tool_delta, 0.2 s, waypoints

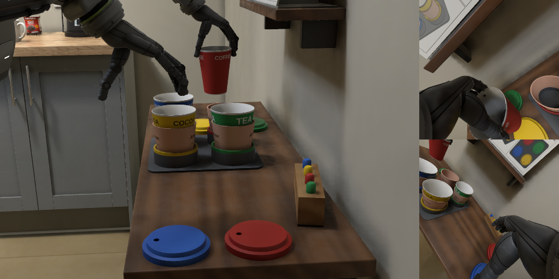R -105 168 769, 0 100 0, 94 0 34, 81, tips 13 -21 98, 18 99 98, 3 99 100, -10 99 97, -24 97 79. L 14 173 1257, 0 100 1, -98 0 -21, 78, tips 13 9 104, 18 -82 105, 4 -81 105, -11 -80 102, -24 -89 85. Base. Camera 370, 0 30 95, 100 1 0

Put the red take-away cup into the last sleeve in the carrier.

R500500500500500500500t500500500i500500500m500500501r500499501l500500500 L628505491500500499486t499488503i500502500m500508500r500504501l500499500 B500500500
